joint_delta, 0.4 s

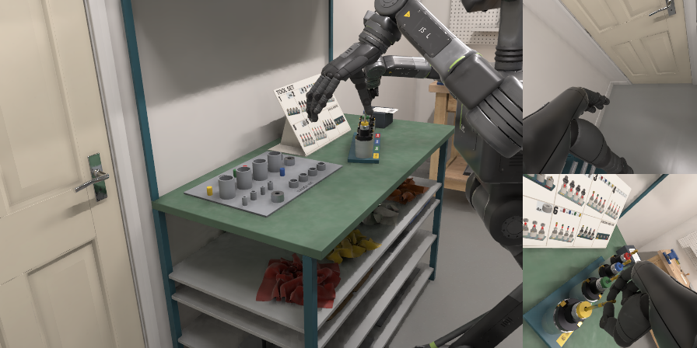R joints 112 99 -103 120 -132 111 -92, 279 -580 208, -12 -12 -99, 17 -98 10, 0, tips 18 37 106, 19 53 108, 6 45 63, -11 43 56, -22 42 51. L joints 123 61 -79 112 86 -105 61, 405 292 423, 0 0 -100, -97 -25 0, 96, tips 15 12 123, 21 -106 124, 4 -106 125, -13 -107 122, -28 -104 102. Torso joints 343. Base. Camera 437 1245 668, 13 -92 -37, -99 -12 -5

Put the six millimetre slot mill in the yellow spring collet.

R464504471499483453536501t501505498i501495497m500500500r500500500l500500500
